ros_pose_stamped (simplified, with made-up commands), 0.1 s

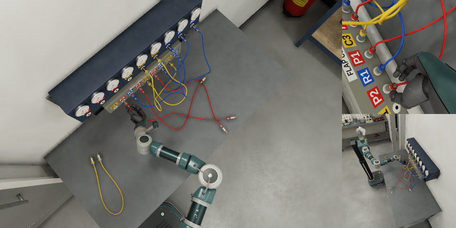R 676 -451 167, 100 -1 0, -1 -55 -84, 27, tips 14 26 124, 24 68 125, 7 68 125, -10 40 66, -22 39 60. Base. Camera 321 -393 1322, 16 -15 -97, -69 -72 0
pose: {position: {x: 0.6764, y: -0.4512, z: 0.1673}, orientation: {x: -0.620, y: 0.341, z: -0.623, w: 0.333}}
gripper: {position: 0.0266}
thumb: {thumb_x: 0.0144, thumb_y: 0.0260, thumb_z: 0.1244}
index: {index_x: 0.0236, index_y: 0.0676, index_z: 0.1252}
middle: {middle_x: 0.0068, middle_y: 0.0677, middle_z: 0.1254}
ring: {ring_x: -0.0100, ring_y: 0.0395, ring_z: 0.0660}
little: {little_x: -0.0215, little_y: 0.0386, little_z: 0.0597}
base: {forward: 0.0000, left: 0.0000, turn_left: 0.000}

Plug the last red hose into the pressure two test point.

pose: {position: {x: 0.6775, y: -0.4512, z: 0.1671}, orientation: {x: -0.619, y: 0.342, z: -0.623, w: 0.333}}
gripper: {position: 0.0225}
thumb: {thumb_x: 0.0155, thumb_y: 0.0326, thumb_z: 0.1244}
index: {index_x: 0.0226, index_y: 0.0631, index_z: 0.1252}
middle: {middle_x: 0.0053, middle_y: 0.0622, middle_z: 0.1254}
little: {little_x: -0.0211, little_y: 0.0391, little_z: 0.0593}
base: {forward: 0.0001, left: 0.0000, turn_left: 0.000}
